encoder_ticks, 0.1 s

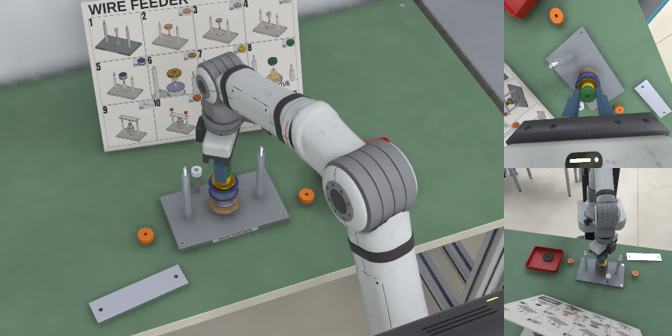R joints 3 21 90 0 68 134, 598 -29 974, 0 0 -100, -68 73 0, 29. Torso joints 371. Camera -191 506 2099, 52 -39 -76, -59 -81 2
2084,2291,3076,2049,2823,3573,29,371

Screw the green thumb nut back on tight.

2083,2292,3076,2048,2823,3904,18,371
